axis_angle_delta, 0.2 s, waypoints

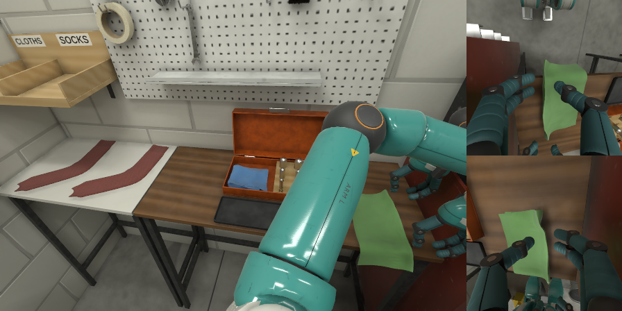R 552 -131 74, 7 21 -97, -5 -97 -22, 30, tips 0 -24 145, 12 23 146, -12 23 147. L 382 -127 69, 0 21 -98, 7 98 21, 30, tips 0 24 146, 12 -23 147, -12 -23 147. Base. Camera 8 232 596, 78 17 -61, 16 -98 -7

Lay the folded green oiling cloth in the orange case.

right position: 0.0 0.0 -0.1; gripper: 3.0; thumb: 0.0 0.0 0.0; index: 0.0 0.0 0.0; middle: 0.0 0.0 0.0
left position: 0.0 0.0 0.0; rotation: -0.84 -0.37 0.39 0.1; gripper: 3.0; thumb: 0.0 0.0 0.0; index: 0.0 0.0 0.0
base: 0.0 0.0 0.0
